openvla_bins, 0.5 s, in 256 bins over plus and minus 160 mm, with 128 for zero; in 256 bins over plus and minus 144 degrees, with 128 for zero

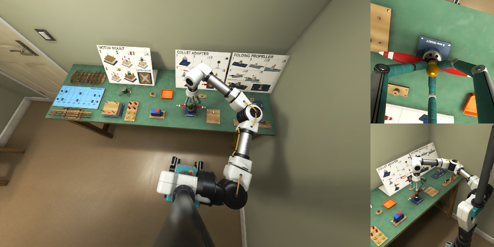R 45 -142 937, 0 36 93, -94 -32 12, 21, tips 0 -17 199, 14 9 199, -14 8 199. Base. Camera 942, 0 -36 -93

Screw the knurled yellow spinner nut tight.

128 128 128 128 120 107 35 128 116 132 143 136 134 114 138 134 128 128 128
